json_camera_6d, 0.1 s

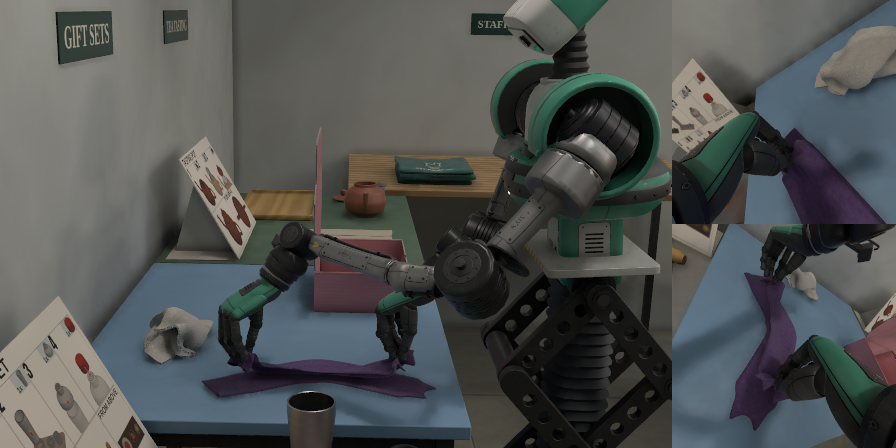R 105 225 1569, 0 97 24, -89 -11 44, 0, tips 15 37 126, 21 50 126, 4 50 125, -12 47 122, -28 49 109. L -164 221 1569, 0 97 23, 97 -5 25, 0, tips 14 -38 126, 20 -52 126, 4 -52 126, -12 -47 122, -27 -49 109. Base. Camera 644, 2 -97 -23
{"right": {"position": [0.105, 0.225, 1.569], "rotation": [-0.452, 0.214, -0.866, -0.892, -0.111, 0.438], "gripper": 0.000, "thumb": [0.015, 0.037, 0.126], "index": [0.021, 0.050, 0.126], "middle": [0.004, 0.050, 0.125], "ring": [-0.012, 0.047, 0.122], "little": [-0.028, 0.049, 0.109]}, "left": {"position": [-0.164, 0.221, 1.569], "rotation": [-0.254, -0.221, 0.942, 0.967, -0.053, 0.248], "gripper": 0.000, "thumb": [0.014, -0.038, 0.126], "index": [0.020, -0.052, 0.126], "middle": [0.004, -0.052, 0.126], "ring": [-0.012, -0.047, 0.122], "little": [-0.027, -0.049, 0.109]}, "base": [0.000, 0.000, 0.000]}

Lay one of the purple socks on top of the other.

{"right": {"position": [0.105, 0.254, 1.565], "rotation": [-0.451, 0.211, -0.867, -0.892, -0.107, 0.438], "gripper": 0.000, "thumb": [0.017, 0.057, 0.119], "index": [0.020, 0.042, 0.122], "middle": [0.005, 0.047, 0.123], "ring": [-0.012, 0.047, 0.122], "little": [-0.028, 0.049, 0.109]}, "left": {"position": [-0.164, 0.251, 1.564], "rotation": [-0.254, -0.220, 0.942, 0.967, -0.052, 0.249], "gripper": 0.000, "thumb": [0.017, -0.058, 0.119], "index": [0.020, -0.040, 0.122], "middle": [0.004, -0.047, 0.123], "ring": [-0.012, -0.047, 0.122], "little": [-0.027, -0.049, 0.109]}, "base": [0.000, 0.000, 0.000]}
